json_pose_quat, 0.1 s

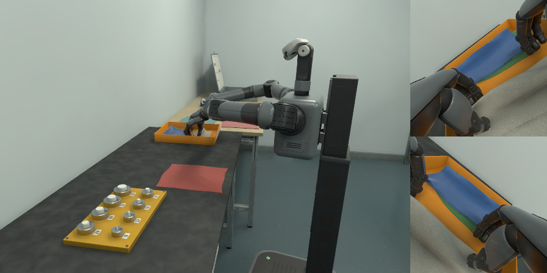R 700 -346 33, 2 7 -100, 95 31 4, 31, tips 17 23 124, 26 71 125, 6 71 125, -15 71 121. L 641 -187 33, 5 -7 -100, -98 -17 -4, 31, tips 17 -23 124, 26 -71 125, 6 -71 125, -15 -71 121. Base. Camera -72 1352 523, 37 -89 -28, -92 -39 2
{"right": {"position": [0.700, -0.346, 0.033], "rotation": [0.015, -0.586, -0.809, -0.034], "gripper": 0.031, "thumb": [0.017, 0.023, 0.124], "index": [0.026, 0.071, 0.125], "middle": [0.006, 0.071, 0.125], "ring": [-0.015, 0.071, 0.121]}, "left": {"position": [0.641, -0.187, 0.033], "rotation": [0.011, 0.764, -0.644, 0.043], "gripper": 0.031, "thumb": [0.017, -0.023, 0.124], "index": [0.026, -0.071, 0.125], "middle": [0.006, -0.071, 0.125], "ring": [-0.015, -0.071, 0.121]}, "base": [0.000, 0.000, 0.000]}

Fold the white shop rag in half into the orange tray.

{"right": {"gripper": 0.034, "thumb": [0.017, 0.021, 0.124], "index": [0.025, 0.071, 0.125], "middle": [0.006, 0.072, 0.125], "ring": [-0.015, 0.072, 0.121]}, "left": {"gripper": 0.035, "thumb": [0.017, -0.020, 0.124], "index": [0.025, -0.071, 0.125], "ring": [-0.015, -0.072, 0.121]}}
